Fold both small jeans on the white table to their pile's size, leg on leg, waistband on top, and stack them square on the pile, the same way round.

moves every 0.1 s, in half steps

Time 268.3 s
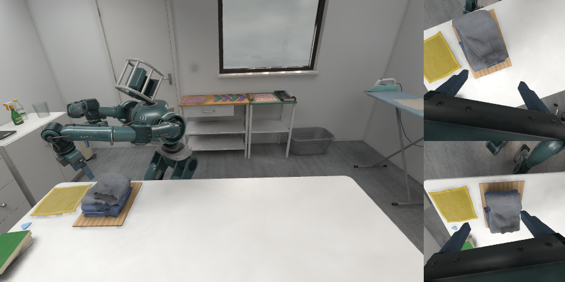C527 R346630497500598483599503515110e292598555 L358630436511598517583501444110e423592448

hold
hold
hold
hold
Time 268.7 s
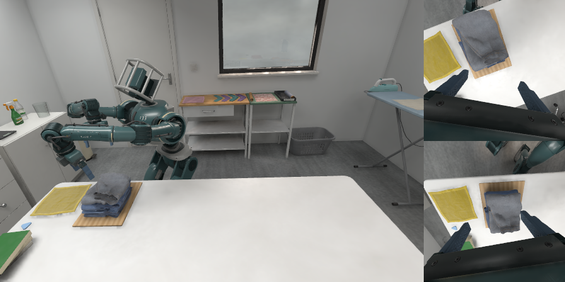C527 R346630497500598482599503515110e292598555 L358630436511598517583501444110e423592448

hold
hold
hold
hold
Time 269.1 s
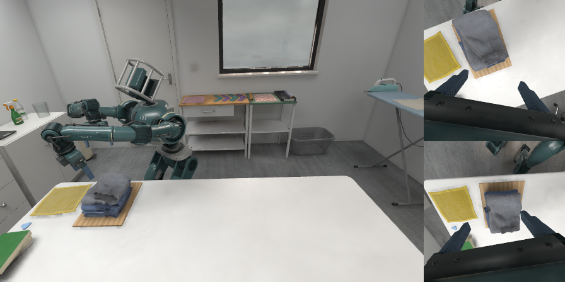C527 R346630497500598482599503515110e292598555 L358630436511598517583501444110e423592448

done
